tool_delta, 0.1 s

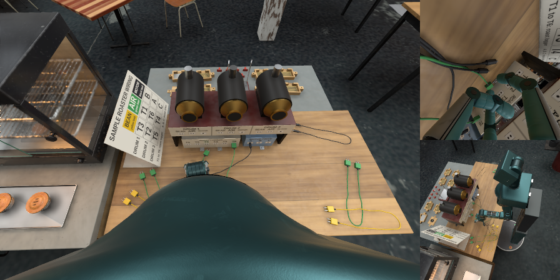R -66 797 304, -12 74 66, -13 -67 73, 34, tips 0 29 106, 20 12 152, -20 12 152. Base. Head -3 60. Camera 852, 0 87 50, 100 0 0

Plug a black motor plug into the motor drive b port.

R500500500500500500497i497498500m503498500 B500500500
